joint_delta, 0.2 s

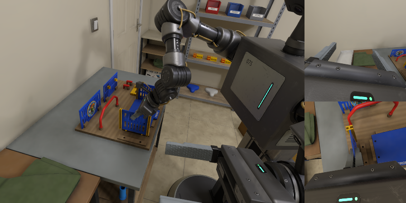R joints 112 -6 -128 111 -69 -19 43, 545 -84 141, 55 -18 -82, -32 -95 0, 3. L joints 16 82 12 142 -40 -31 -89, 509 379 447, 97 -24 -7, -25 -90 -35, 110. Torso joints 782. Base. Camera 569 507 653, -13 -80 -58, -99 9 11

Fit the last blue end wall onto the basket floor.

R515563471582512458509497 L499500503499498501501500 B500500500
